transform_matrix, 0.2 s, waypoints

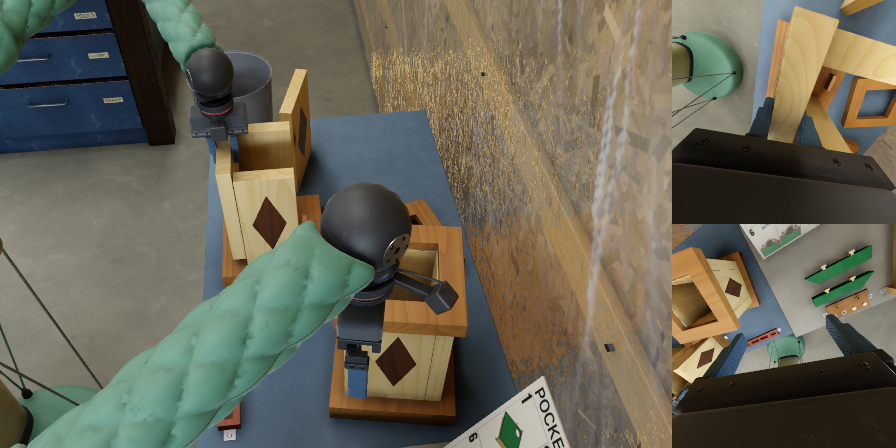R 870 -172 512, 0 0 -100, 0 -100 0, 110. L 532 390 296, 0 1 -100, 98 22 0, 30. Camera 901 -590 1175, -10 67 -73, 99 12 -2
right matrix: 1.000 -0.001 -0.001 0.870 -0.001 -1.000 -0.002 -0.172 -0.001 0.002 -1.000 0.512; gripper: 0.110
left matrix: -0.221 0.975 -0.001 0.532 0.975 0.221 0.006 0.390 0.006 0.000 -1.000 0.296; gripper: 0.030

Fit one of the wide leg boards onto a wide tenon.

left matrix: -0.221 0.975 -0.004 0.533 0.975 0.221 0.006 0.390 0.007 -0.003 -1.000 0.287; gripper: 0.000
